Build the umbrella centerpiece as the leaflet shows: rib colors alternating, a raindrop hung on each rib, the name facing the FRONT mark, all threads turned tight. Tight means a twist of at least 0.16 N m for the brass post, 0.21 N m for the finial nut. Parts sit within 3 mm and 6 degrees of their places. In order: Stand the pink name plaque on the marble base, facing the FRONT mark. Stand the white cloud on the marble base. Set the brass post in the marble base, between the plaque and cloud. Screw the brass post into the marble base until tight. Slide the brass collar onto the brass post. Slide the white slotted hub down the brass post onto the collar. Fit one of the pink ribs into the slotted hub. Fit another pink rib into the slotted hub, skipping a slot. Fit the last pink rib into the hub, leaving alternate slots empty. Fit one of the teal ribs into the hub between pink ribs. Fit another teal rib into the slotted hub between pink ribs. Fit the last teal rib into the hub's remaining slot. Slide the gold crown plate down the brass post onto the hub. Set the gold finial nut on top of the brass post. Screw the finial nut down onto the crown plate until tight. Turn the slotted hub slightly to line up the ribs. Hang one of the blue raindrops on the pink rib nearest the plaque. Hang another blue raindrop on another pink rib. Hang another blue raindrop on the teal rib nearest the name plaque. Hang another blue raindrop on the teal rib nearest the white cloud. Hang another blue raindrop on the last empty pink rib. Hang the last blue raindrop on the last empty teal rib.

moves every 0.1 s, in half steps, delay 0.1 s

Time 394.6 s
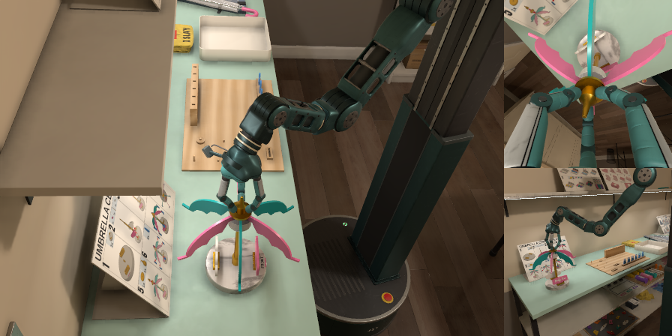C547 R507726434505598479588506547025t500479653i519511653m483510653e567697492

R504500499502594500500t500512495i486492493m513493492
R504498499500600500500t500513495i485491493m514492492
R503498496500602500500
R503498496500602500500i486492493
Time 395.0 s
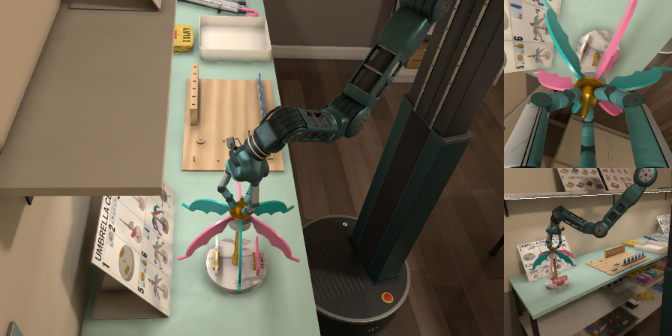C547 R507726434492598480599505484022t500480652i517510652m484509652e572697487

R503498496502602500500
R503498496502602500500
R501498494502602500500
R501498496500596500500
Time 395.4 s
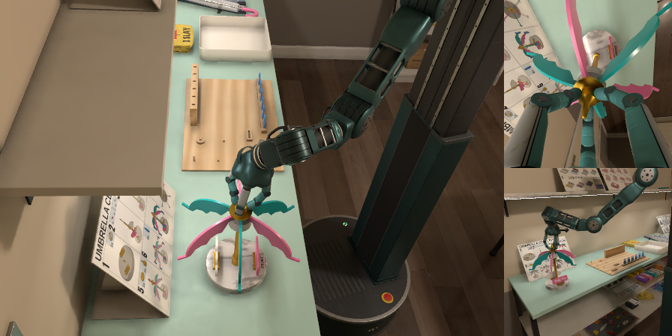C547 R507726434481598491564505423022t500480652i517510652m484509652e571689476

R502498498500562500500
hold
Rt500511495i488493494m512492493
Rt500512494i487492493m514492492
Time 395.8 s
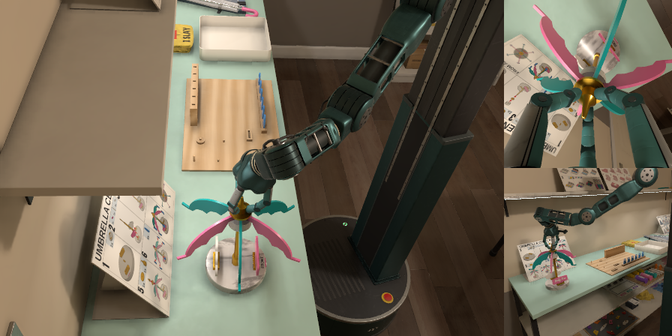C547 R507726434479598498533506406022t500480652i517510652m484509652e566677469

Rt500509496i490494495m511493494
Rt500503499i496498499m504498499
R500498500500494500500t500499500i501500500m499500500
R500498500500462500500t500499500i501501500m499501500
R500500502500426500500t500498500i502501500m498501500
